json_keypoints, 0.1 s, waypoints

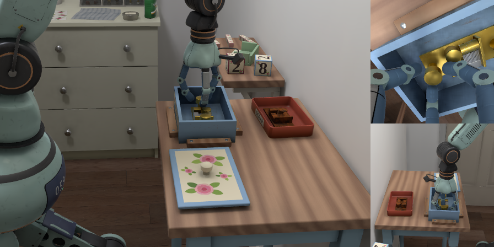R 366 167 46, 0 -1 -100, -74 -68 0, 33, tips 0 -24 146, 22 12 147, -21 12 147. Base. Camera 346 -911 541, -1 88 -47, 100 3 2
{"arm": {"points": [365.8, 168.3, 165.8, 385.9, 185.4, 45.7, 346.7, 149.4, 45.8], "thumb": [0.0, -24.4, 146.2], "index": [21.6, 12.2, 146.7], "middle": [-21.2, 12.4, 146.6]}, "base": [0.0, 0.0, 0.000]}

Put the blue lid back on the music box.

{"arm": {"points": [365.9, 158.3, 185.8, 387.5, 176.6, 65.7, 345.7, 138.2, 65.8], "thumb": [0.0, -27.4, 146.2], "index": [24.1, 13.7, 146.7], "middle": [-23.7, 13.9, 146.6]}, "base": [-0.4, -0.2, 0.000]}
